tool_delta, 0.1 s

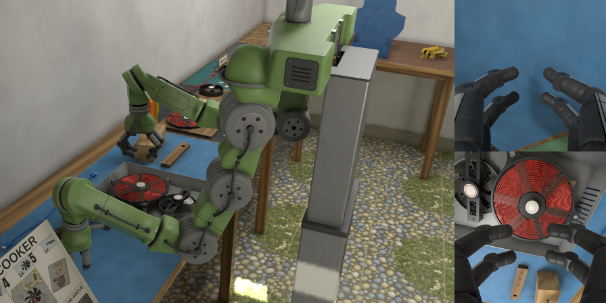R -227 769 1431, 3 100 1, -100 3 8, 37, tips 18 -27 131, 18 27 131, -18 26 130, -18 -26 131. L -341 880 1051, -12 96 26, 33 29 -90, 30, tips 19 23 147, 18 -23 147, -18 -23 146, -18 23 147. Base. Camera 925, 3 46 89, 100 -6 0

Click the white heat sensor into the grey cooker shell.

done
